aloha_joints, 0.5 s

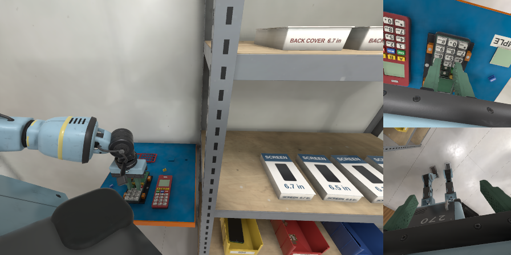R joints 121 31 -52 129 -52 115 -70, 264 -141 357, 0 0 -100, 0 -100 0, 110. L joints 46 98 -48 124 -97 68 67, 311 467 50, 0 1 -100, -59 80 1, 23. Torso joints 459. Base. Head 39 32. Camera 151 57 548, 66 54 -52, 63 -78 0
[0.802, 1.709, -0.839, 2.169, -1.691, 1.192, 1.175, 0.21, 2.105, 0.539, -0.915, 2.256, -0.915, 2.010, -1.219, 1.00, 0.459, 0.000, 0.000, 0.000, 0.681, 0.550]

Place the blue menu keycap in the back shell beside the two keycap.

[0.788, 1.812, -0.867, 2.144, -1.617, 1.108, 0.502, 0.21, 2.105, 0.539, -0.915, 2.256, -0.914, 2.010, -1.218, 1.00, 0.459, 0.000, 0.000, 0.000, 0.680, 0.550]
